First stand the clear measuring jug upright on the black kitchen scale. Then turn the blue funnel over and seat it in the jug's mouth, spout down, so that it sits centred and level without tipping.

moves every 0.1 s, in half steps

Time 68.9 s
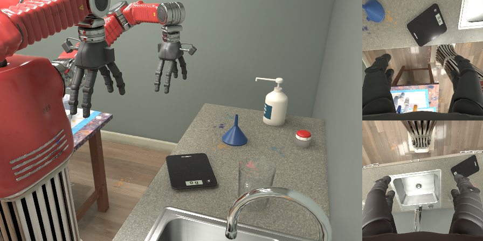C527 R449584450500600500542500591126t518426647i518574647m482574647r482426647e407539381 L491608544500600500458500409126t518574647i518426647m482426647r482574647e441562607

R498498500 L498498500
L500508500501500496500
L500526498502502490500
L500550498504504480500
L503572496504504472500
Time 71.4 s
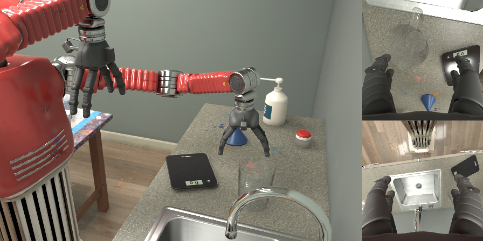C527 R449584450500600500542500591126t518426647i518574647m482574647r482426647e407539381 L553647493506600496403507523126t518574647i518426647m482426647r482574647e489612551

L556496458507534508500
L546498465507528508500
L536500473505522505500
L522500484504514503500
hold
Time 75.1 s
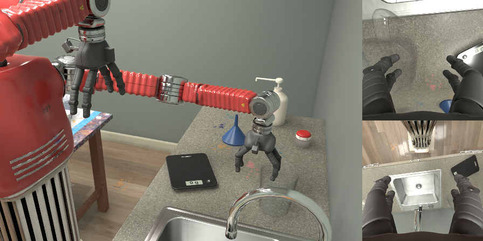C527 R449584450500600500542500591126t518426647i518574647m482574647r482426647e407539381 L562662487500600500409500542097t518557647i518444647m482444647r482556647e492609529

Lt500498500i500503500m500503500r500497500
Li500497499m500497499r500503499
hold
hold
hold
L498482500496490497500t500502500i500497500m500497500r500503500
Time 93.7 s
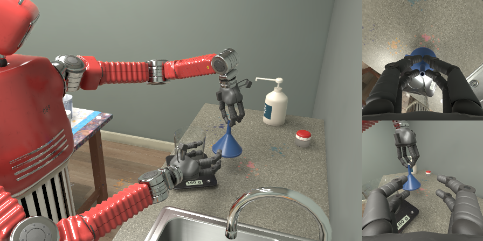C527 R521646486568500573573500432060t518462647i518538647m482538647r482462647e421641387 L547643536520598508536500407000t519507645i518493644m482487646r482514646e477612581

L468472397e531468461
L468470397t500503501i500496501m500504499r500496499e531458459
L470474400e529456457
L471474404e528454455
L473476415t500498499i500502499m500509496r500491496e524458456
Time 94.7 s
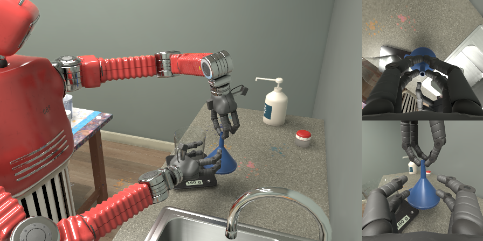C527 R521646486568500573573500432060t518462647i518538647m482538647r482462647e421641387 L537634499519598508536500407000t519507644i518494643m482487646r482513646e487597564

hold
Lt500498499i500502499m500509497r500491497
Lt500495498i500508497m500513495r500487495
hold
Lt500497498i500505498
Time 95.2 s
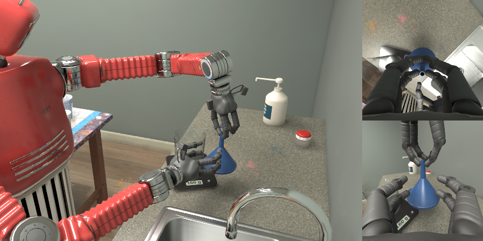C527 R521646486568500573573500432060t518462647i518538647m482538647r482462647e421641387 L537634499519598508536500407000t519507645i518494644m482487646r482513646e487597564

Lt500501500i500499500m500507497r500493497
Lt500503501i500496502m500504499r500497499
R505498507i500499500m500499500r500501500 Li500496501
R515500517t500504499i500494499m500494499r500506499 Lt500499500i500499500m500507497r500494497
R523500525t500502500i500498500m500498500r500502500 Lt500495498i500506497m500512495r500488495
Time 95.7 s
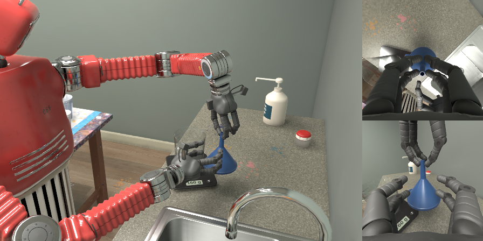C527 R523646487568500573573500432058t518462647i518536647m482536647r482464647e422642389 L537634499519598508536500407002t519509645i518491645m482486647r482514646e487597564

R526500530t500503500i500497500m500497500r500503500 Li500507497m500513495r500487495
R528498532i500501500m500501500r500499500
R526498530t500501500i500500501m500500501r500500501 Lt500501500i500499500m500507497r500493497
R523498527t500503500i500497500m500497500r500503500 Lt500503501i500496502m500504499r500497499
R519498524t500505500i500495500m500495500r500505500
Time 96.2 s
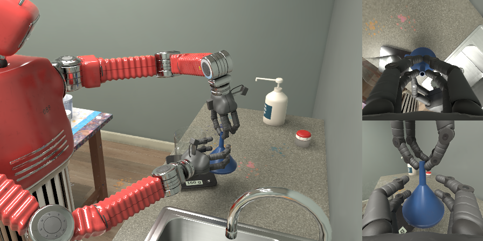C527 R530646495568500574574500432053t518465647i518534647m482534647r482466647e425644402 L537634499519598508536500407000t519508645i518493644m482486646r482514646e487597564

R513496515t500505500i500495500m500495500r500505500 Lt500501500i500499500m500507497r500494497
R505496507t500505500i500495500m500495500r500505500 Lt500496498i500506497m500512495r500488495
Rt500502500i500498500m500498500r500502500 Lt500495498i500508497m500513495r500487495
Rt500503499i500495499m500494499r500506499
Rt500506498i500491497m500489497r500511497 Li500504498m500512495
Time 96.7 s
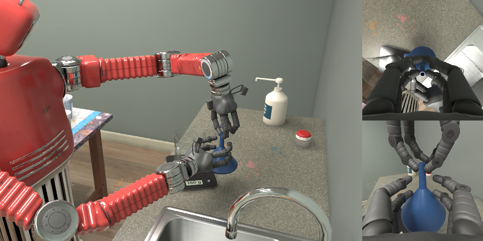C527 R532646497568500573573500432041t518472647i518528647m482530647r482470647e426644405 L537634499519598508536500407000t519507644i518494643m482487646r482513646e487597564

Rt500510497i500485496m500483495r500516495 Lt500503501i500496502m500504499r500496499
Rr500516495
Lr500496499
Rr500515496 Lt500498499i500503498m500509496r500491496
Lt500494498i500507496m500513494r500487495
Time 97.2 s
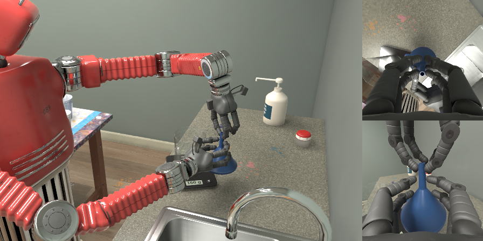C527 R532646497568500573573500432018t518481644i518515643m482528646r482472646e426644405 L537634499519598508536500407000t519509645i518492644m482486646r482514646e487597564

hold
hold
Lt500503501i500496502m500504499r500496499
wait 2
Lt500498499i500503498m500509496r500491496
Lt500495498i500508497m500513495r500487495
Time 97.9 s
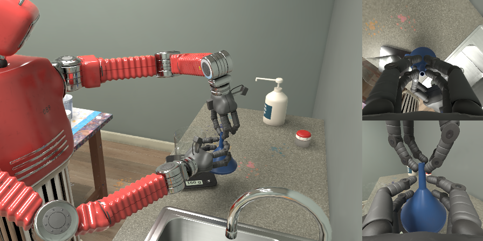C527 R532646497568500573573500432018t518481644i518515643m482528646r482472646e426644405 L537634499519598508536500407000t519508644i518492644m482486646r482513646e487597564

hold
Li500505498m500513495r500488495
Lt500501500i500499500m500508497r500493497
Lt500503502i500496502m500504499r500497499
hold
Lt499500500i500499500m500507497r500494498
Lt500495497i500506497m500512495r500489495
Lt500494497i500507496m500513494r500487495
hold
Lt500501500i500499500m500507497r500493497
Lt500503502i500496502m500504499r500497499
hold
Lt500500501i500500501m500507498r500494498
Lt500496498i500506498m500512495r500489496
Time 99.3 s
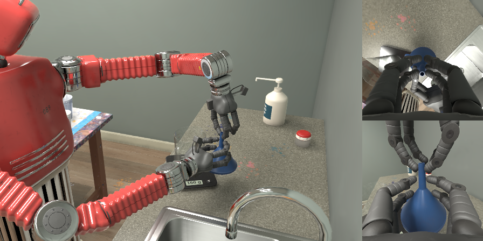C527 R532646497568500573573500432018t518481644i518515643m482528646r482472646e426644405 L537634499519598508536500407003t518509646i518491645m482486646r482514646e487597564

Lt500495497i500508497m500513495r500488495
Li500506497r500488495
Lt500501500i500499500m500508497r500493498
Lt500503501i500496501m500504498r500497499
hold
Lt500500501i500499500m500507497r500494497
Lt500495499i500506498m500512496r500489496
Lt500494498i500507497m500513495r500488495
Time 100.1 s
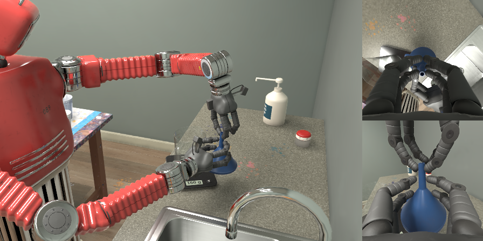C527 R532646497568500573573500432018t518481644i518515643m482528646r482472646e426644405 L537634499519598508536500407000t518507645i518493644m482486646r482513646e487597564

hold
Lt500501499i500499500m500507497r500493497
Lt500503501i500496502m500504499r500497499
hold
Lt500500501i500499500m500507498r500494498
Lt500496498i500506497m500512495r500489496
Lt500495497i500508496m500513494r500488495
Lt500496498i500506498m500513495
Lt500501500i500499500m500507497r500493497
Lt500503501i500496502m500504499r500497499
hold
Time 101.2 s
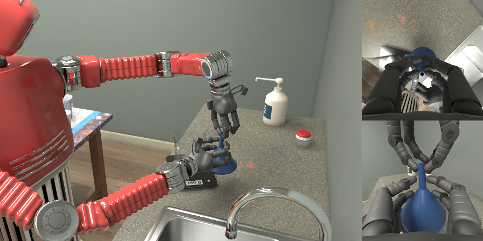C527 R532646497568500573573500432018t518481644i518515643m482528646r482472646e426644405 L537634499519598508536500407000t518508644i518493644m482486646r482513646e487597564

Lt500500501i500499501m500507498r500494498
Lt500496499i500506498m500512496r500489496
Lt500495498i500507497m500513495r500488495
Lt500496498
Lt500501500i500499500m500507497r500493498
Lt500503501i500496501m500504498r500497499
hold
Lt501500500i500499500m500507498r500494498
Lt500496499i500506498m500512496r500489496
Lt500495498i500508497m500513495r500488495
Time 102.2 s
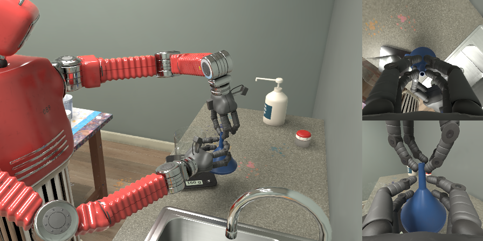C527 R532646497568500573573500432018t518481644i518515643m482528646r482472646e426644405 L537634499519598508536500407000t519508645i518492644m482486646r482513646e487597564

Lr500488495
Li500503499m500512496r500489496
Lt500503501i500496502m500504499r500497499
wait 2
Lt500498499i500503498m500510496r500491497
Lt500494497i500507496m500513494r500487495
hold
Lt500497499i500505498r500488495
Lt500502501i500498501m500506498r500494498
Lt500503502i500496502m500504499r500497499
hold
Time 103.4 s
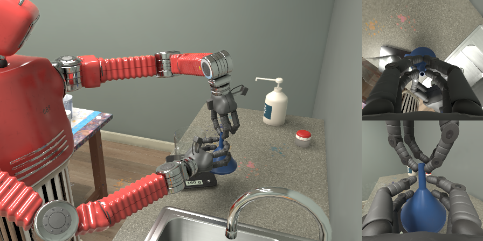C527 R532646497568500573573500432018t518481644i518515643m482527646r482472646e426644405 L537634499519598508536500407001t519509645i518492644m482486646r482513646e487597564

Lt499500500i500500501m500507497r500494498
Lt500496498i500506498m500512495r500489496
Lt500495497i500508496m500513494r500488495
Li500506497m500513495r500488495
Lt500498499i500503498m500512496r500489496
Lt500503502i500496502m500504499r500497499
hold
Lt500502501
Lt500498499i500502499m500508497r500492497
Lt500494497i500507496m500513494r500487495
hold
Lt500497498i500505498m500513495r500488495
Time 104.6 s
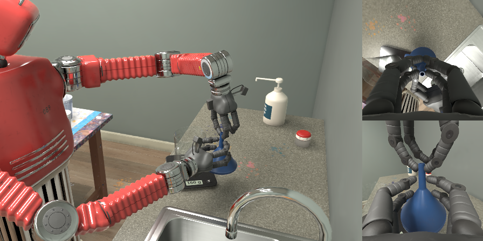C527 R532646497568500573573500432018t518481644i518515643m482527646r482472646e426644405 L537634499519598508536500407000t518507644i518493643m482486646r482513646e487597564

Lt500503501i500496502m500504499r500496499
Lr500497499
hold
Lt500499500i500501499m500508497r500493497
Lt500495498i500507497m500513495r500488495
Li500508497
hold
Lt500501501i500498501m500506498r500494498
Lt500503501i500496501m500504498r500497499
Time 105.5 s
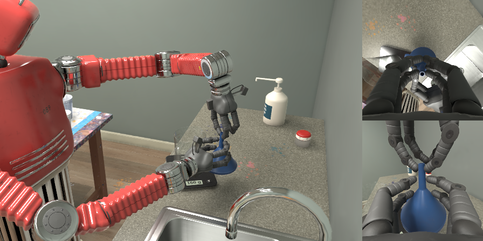C527 R532646497568500573573500432018t518481644i518515643m482527646r482472646e426644405 L537634499519598508536500407000t518507645i518493644m482486646r482513646e487597564

Li500496501
Lt500500499i500501500m500507497r500493498
Lt500495498i500507497m500513495r500488495
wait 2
Lt500501500i500499500m500508497r500494497
Lt500503501i500496502m500504499r500497499
hold
Lt500499500i500501500m500508497r500492498
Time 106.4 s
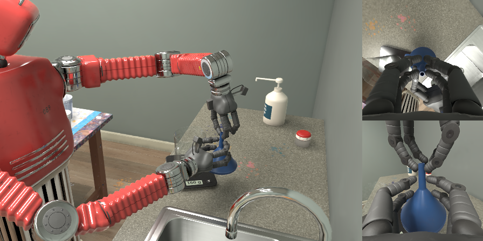C527 R532646497568500573573500432018t518481644i518515643m482527646r482472646e426644405 L537634499519598508536500407002t518509645i518491645m482486646r482514646e487597564

Lt500495498i500507497m500513495r500488495
hold
Lr500488495
Lt500501500i500501500m500509497r500493497
Lt500503501i500496501m500504498r500497499
hold
Lt500500501i500499500m500507497r500494498
Lt500496499i500506498m500512496r500489496
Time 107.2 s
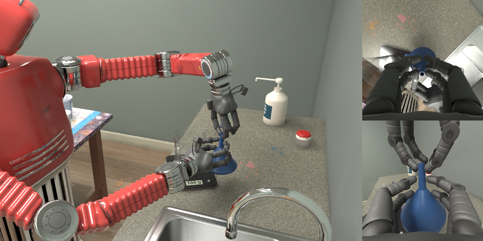C527 R532646497568500573573500432018t518481644i518515643m482527646r482472646e426644405 L537634499519598508536500407003t518509645i518491644m482486646r482513646e487597564

Lt500495498i500508497m500513495r500488495
hold
Lt500501500i500499500m500508498r500493498
Lt500503501i500496501m500504499r500497499
hold
Lt501500500i500499500m500507497r500494498
Lt500496498i500506498m500512495r500489496
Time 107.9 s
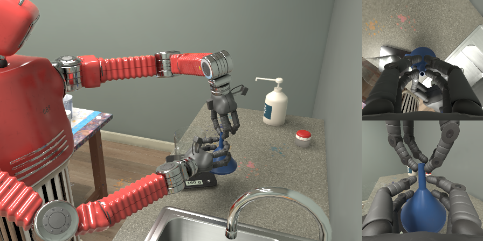C527 R532646497568500573573500432018t518481644i518515643m482527646r482472646e426644405 L537634499519598508536500407002t519509645i518491644m482486646r482513646e487597564

Lt500495498i500507497m500513495r500488495
Lr500488495
Lt500501500i500499500m500508497r500493497
Lt500503501i500496502m500504499r500497499
hold
Lt500500501i500500501m500507498r500494498
Lt500496498i500506497m500512495r500489495
Lt500495498i500508497m500513495r500488495
Lt500496498i500506497
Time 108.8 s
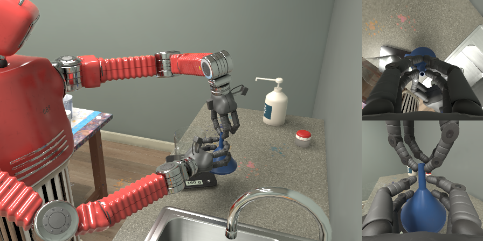C527 R532646497568500573573500432018t518481644i518515643m482527646r482472646e426644405 L537634499519598508536500407000t519508644i518493644m482486646r482513646e487597564

Lt500501500i500499500m500507497r500493498
Lt500503501i500496501m500504498r500497499
hold
Lt500500501i500499500m500507498r500494498
Lt500495499i500505498m500512496r500489496
Lt500494498i500507497m500513495r500488495
hold
Lt500501500i500500501m500507498r500493498
Lt500503501i500496502m500504499r500497499
Lt500503501
Lt500501500i500499500m500507497r500494498
Lt500496498i500506497m500512495r500489496
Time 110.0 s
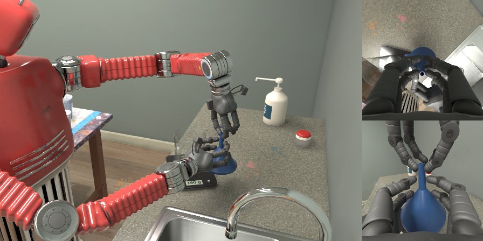C527 R532646497568500573573500432018t518481644i518515643m482527646r482473646e426644405 L537634499519598508536500407003t519509645i518491645m482486647r482513646e487597564

Lt500495497i500508496m500513494r500488495
Li500506497m500513495r500488495
Lt500501500i500499500m500507497r500493497
Lt500503502i500496502m500504499r500497499
hold
Lt500500501i500499501m500507498r500494498
Lt500495498i500506498m500512495r500489496
Li500507497m500513495r500488495
Lt500496498
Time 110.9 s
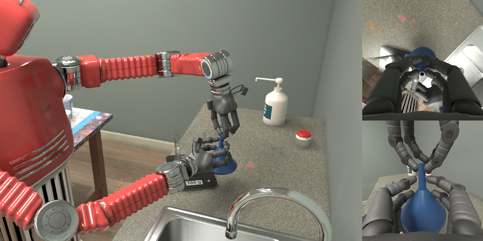C527 R532646497568500573573500432018t518481644i518515643m482527646r482473646e426644405 L537634499519598508536500407000t519507645i518493644m482486646r482513646e487597564

Lt500501500i500499500m500508497r500493498
Lt500503501i500496502m500504499r500497499
hold
Lt499500500i500499500m500507498r500494498
Lt500496498i500506497m500512495r500489496
Lt500495497i500508496m500513494r500488495
Ri500499500m500487497r500514497 Lt500496498r500488495
Rt500499500i500501500m500488497r500513497 Lt500499500i500502499m500510496r500490496
Rt500498500m500489497r500512497 Lt500504502i500496502m500504499r500497499
Rt500498501i500502501m500489498r500511498 Lt500509502i500490503m500497500r500503500
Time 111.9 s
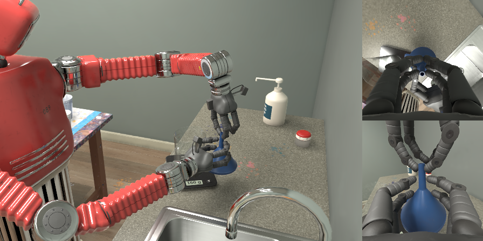C527 R532646497568500573573500432020t518480644i518516643m482527646r482473646e426644405 L537634499519598508536500407000t518509645i518492644m482486646r482513646e487597564

Rt500498501m500490498 Lt500510502i500489503m500496500r500504500
Rr500510498 Lm500496500r500504500
Ri500501500 Lt500502501i500496501m500498501r500502501
L498484500t500504501i500496501m500496501r500504501e500488500
Ri500501500m500491498 L498468500t500507500i500493500m500494500r500507500e500470500
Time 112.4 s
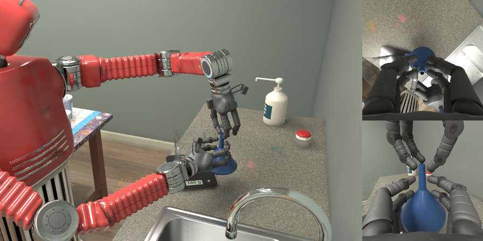C527 R532646497568500573573500432023t518479645i518517644m482527646r482473646e426644405 L537632499519598508536500407020t518518647i518482647m482481647r482518647e487597564

L496450501t500510500i500490500m500491500r500509500e502462498
L492438500497500504500t500511500i500488500m500489500r500511500e498454498
R498498502495500495500 L490434498496500507500t500511500i500488500m500488500r500512500e497442495
R498498500488500487500 L487432495496500509500t500511500i500488500m500488500r500512500e495438493
R498498500479500475500 L483438494495502513500t500511500i500488500m500488500r500512500e496446489
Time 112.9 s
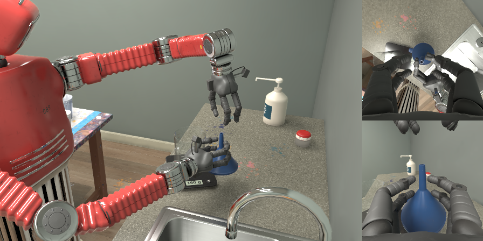C527 R532646497568500573573494432023t518479645i518518644m482526646r482474646e426644405 L535618498515599506536500407050t518533647i518468647m482467647r482533647e487584563

R498496500469500465500r500508498 L483442494495502515500t500511500i500488500m500488500r500512500e497454487
R498496502458500457500t500505500i500495500m500490498r500510498 L488470498494502517500t500512500i500488500m500488500r500512500e495468493
R498496502455500452500m500493499 L496504501492500519500t500512500i500488500m500488500r500512500e498488498
R498498502453500449500t500497502i500504503m500504503r500496503e494510507 L500516502495500515500t500512500i500488500m500488500r500512500
R500498502452500447500t500498502i500503503m500503503r500497503 Lt500511500i500488500m500488500r500512500
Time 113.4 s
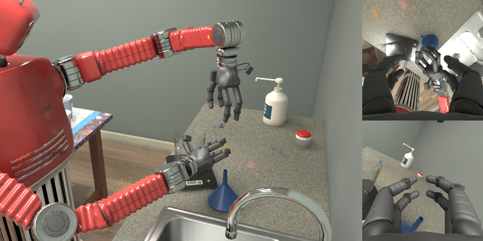C527 R532646497568500573558439446020t518480646i518517645m482517645r482483645e424647407 L533614498500600500535500406089t518553647i518448647m482448647r482552647e486577561

R498494502452500447500t500501502i500500502m500500503r500500503 L498500500t500511500i500488500m500488500r500512500
R496496501454500447500i500496501e494512511 Lt500511500i500488500m500488500r500512500
R498498502452500447500t500505500i500495500m500495500r500505500 Lt500512500i500489500m500489500r500512500
R500498500451500449500t500506500i500494500m500494500r500506500 Lm500492499
R498496500451500449500t500506500i500494500m500494500r500506500 Lt500503499
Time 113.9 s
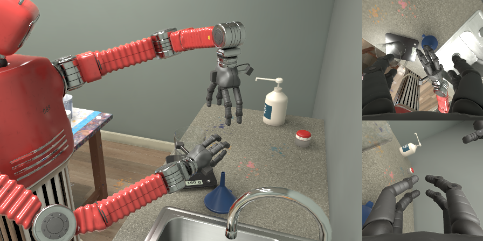C527 R532646497568500573525406477013t518485647i518514647m482514647r482486647e423649409 L533614497500600500535500406120t518569647i518433647m482433647r482568647e486577561

R498496500454500447500t500505500i500494500m500494500r500506500
R498498502454500447500t500506500i500494500m500494500r500506500 Lt500499500
R498498502453500449500t500505500i500494500m500494500r500506500
R498496502453500449500t500505500
R498496500452500447500t500503499i500495498m500495498r500505498e500502502
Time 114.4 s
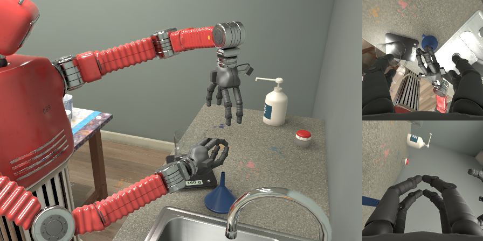C527 R532646497568500574474406523000t518493647i518506648m482507648r482493648e421652412 L533614497500600500535500406121t518569647i518432647m482431646r482569647e486577561

R498498502452500447500t500507497i500489495m500489495r500511495
R500496500451500449500t500505498i500493497m500492497r500508497
R498498502451500449500i500493497
R498496500454500447500r500507497
R498498500454500447500t500504498i500494497m500493497
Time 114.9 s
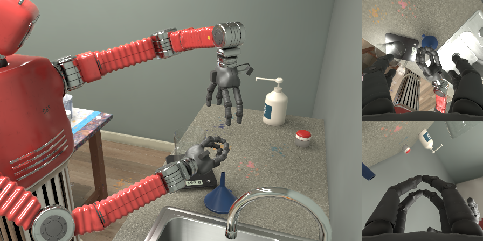C527 R532646497568500574438445557000t518493647i518505647m482506647r482494647e421653413 L533614497500600500535500406121t518568647i518432647m482431646r482569647e486577561

R498496502452500447500m500494497r500506497
R498496502455500450500
R498496502460500457500e500498498
R498498502469500465500t500503498
R500496500479500475500
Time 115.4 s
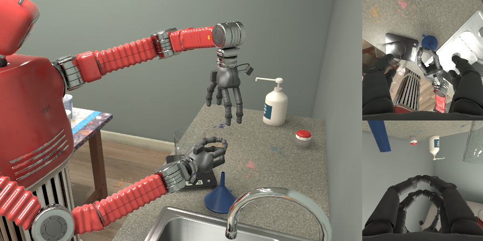C527 R532646497568500574426495568000t518493647i518505647m482506647r482494647e420653414 L533614497500600500535500406121t518568647i518432647m482431646r482569647e486577561

R498498500488500487500i500495497
R498496502i500495498m500495497
Rr500505497
hold
Ri500495498
R496498497505500505500t500499499i500499498m500499498r500501498
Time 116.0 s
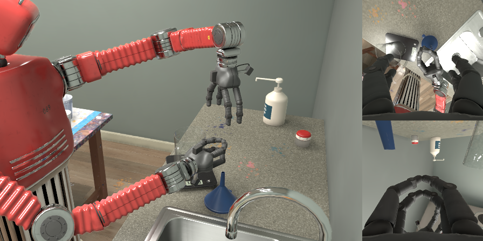C527 R532646497568500574426499568000t518493646i518506647m482506646r482494646e420653414 L533614497500600500535500406121t518568647i518432647m482431646r482569647e486577561

R493498492514500513500t500490500i500510500m500510500r500490500
R489498483525502528500t500481500i500520500m500520500r500480500
R486498477537502540500t500482501i500521501m500520501r500479501e492504468
R484500470547502551500r500486500e489506465
R480502469555500559500t500496500i500507500r500494500e485510466
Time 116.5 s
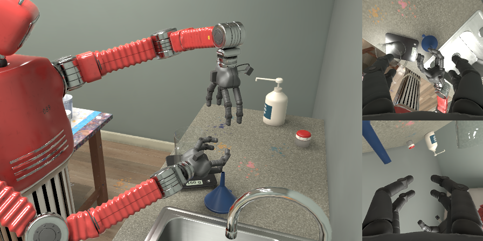C527 R529647491569500573435455561037t518473647i518526647m482526647r482474647e418655409 L533614497500600500535500406121t518568647i518432647m482431646r482569647e486577561

R478502469559500561500i500502500m500502500e480512467
R480504467557500561500e480512469
R480504467557502561500e479514473
R480508469559502561500m500499500e476516477
R480510469561502562500t500501500i500499500r500501500e475516481
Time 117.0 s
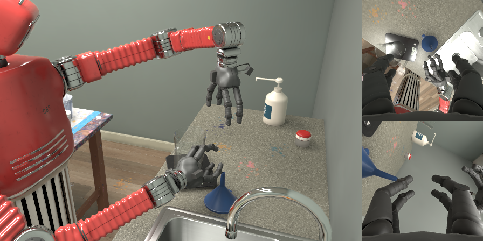C527 R525649483570500572476406523038t518473647i518527647m482527647r482473646e413658401 L533614497500600500535500406121t518568647i518432647m482431646r482569647e486577561

R482512470561502562500e475516483
R481516472559502559500e474518486
R483518474561502560500e474518486 L498498502
R483520476561502560500e475518491
R485522476559502559500
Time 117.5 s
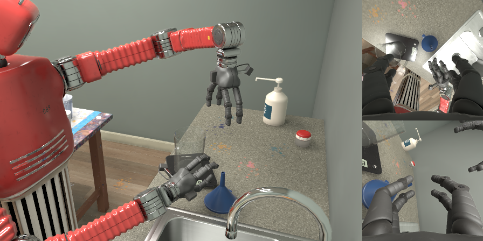C527 R520654475571499570529409470036t518474646i518526647m482526647r482474646e406662397 L533614497500600500535500406121t518568647i518432647m482431646r482569647e486577561

R486524479561502560500
R489526483559502559500
R490530488559502559500
R492532488560502557500
R493532492558502555500e486512507
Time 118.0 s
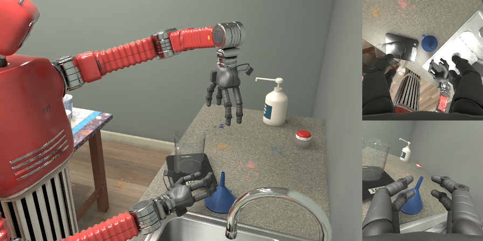C527 R518663471573500569564464432036t518474646i518526647m482526647r482474646e401666397 L533614497500600500535500406121t518568647i518432647m482431646r482569647e486577561

R495528495551500549500e491508502
R497520495539500537500e494504501
R496516497527500526500e493504503
R496506499514502513500
R496500499505500505500
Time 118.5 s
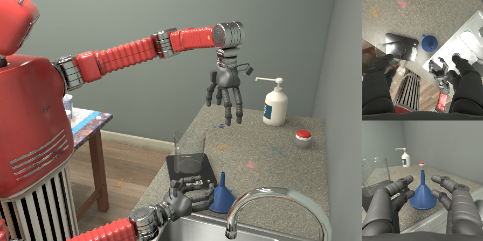C527 R518668470573500568568500427036t518474646i518526647m482526647r482474646e399667398 L533614497500600500535500406121t518568647i518432647m482431646r482569647e486577561

R498498500
hold
R500496502i500499500m500499500
R506498509t500504500i500497500m500496500r500503500
R516500520t500504499i500494499m500495499r500505499
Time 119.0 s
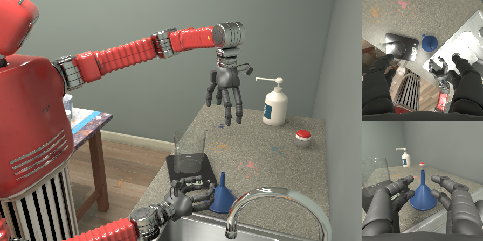C527 R519668471573500569569500427033t518476646i518525647m482525647r482475646e400667398 L533614497500600500535500406121t518568647i518432647m482431646r482569647e486577561

R527504528t500500501i500499500m500499500r500500501
R534504534t500501500i500499500m500499500r500501500
R534506534t500504499i500495499m500494499r500505499
R530504531t500501500i500501500m500500501r500501500
R528504530i500501500m500500501
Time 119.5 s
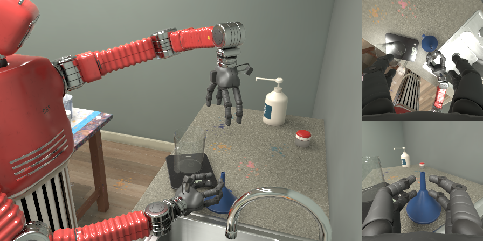C527 R527670479572500569569500428026t518479646i518521646m482521646r482479646e406666411 L533614497500600500535500406121t518568647i518432647m482431646r482569647e486577561

R529504528t500499501i500501501m500501501r500499501
R525504528t500504500i500496500m500496499r500503500
R522504523t500505500m500494499r500505500
R515502515t500505500i500495500r500505500
Rt500502499i500497499r500503499
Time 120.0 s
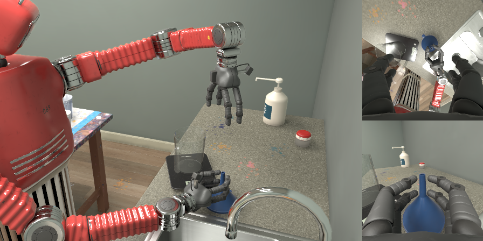C527 R533671485572500569569500428019t518483647i518518646m482517646r482482647e412662421 L533614497500600500535500406121t518568647i518432647m482431646r482569647e486577561

Rt500501500i500500501m500501500r500501500
Rt500501500i500499500m500500501r500501500
Rt500504499i500494498m500495498r500506498
Rt500501500i500498500m500499500r500501500
Rt500504500i500496500m500496500r500504500
Rt500501500i500500501m500499500r500501500
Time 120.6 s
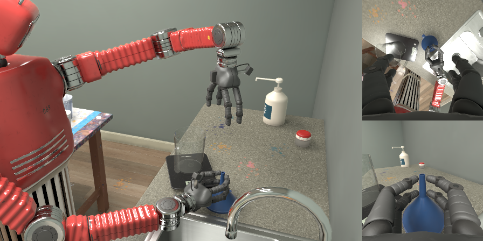C527 R533671485573500569569500427014t518485646i518515646m482516646r482484646e412662421 L533614497500600500535500406121t518568647i518432647m482431646r482569647e486577561

Rt500505498i500493497m500492497r500508497
Rt500508496i500487494m500486494r500513494
Rt500510496i500485493m500484493r500515494
Rt500509496
hold
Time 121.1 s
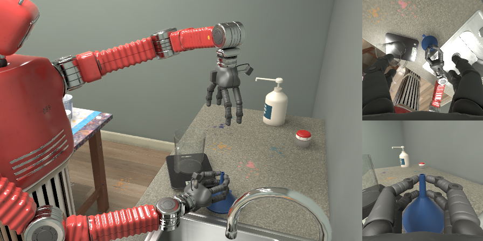C527 R533671485573500569569500427010t518487646i518513645m482514646r482486646e412662421 L533614497500600500535500406121t518568647i518432647m482431646r482569647e486577561

Ri500487495
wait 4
R498498500
hold
hold
R498480500496500497500 L499484496
R500460500491500492500 L498472491
R500446500478500479500 L496466489e496472489
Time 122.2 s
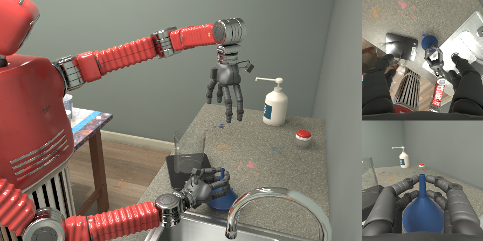C527 R533666485573500569569494427010t518487645i518513645m482514646r482486646e413662418 L533611496500600500535500406121t518568647i518432647m482431646r482569647e486576560

R498448500464500466500 L496470491e496472489
R498450502453500453500 L499478496
R497458504446500448500e508490479
R497464504444500445500e508490483
R497466504442500445500 L498498502
